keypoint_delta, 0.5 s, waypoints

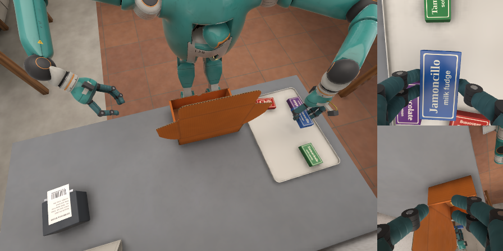R -270 564 324, 65 75 -11, 16 1 99, 29, tips 0 -24 145, 12 23 146, -12 23 147. L 460 653 325, 4 99 -13, -97 0 -23, 42, tips 0 29 145, 12 -30 146, -12 -30 146. Base. Camera 753, -1 92 40, 100 1 0

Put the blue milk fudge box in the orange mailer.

R500500500499499496501499504t500500500i500500500m500500500 L328462576515501504486501498t500471489i500527492m500523493 B500500500
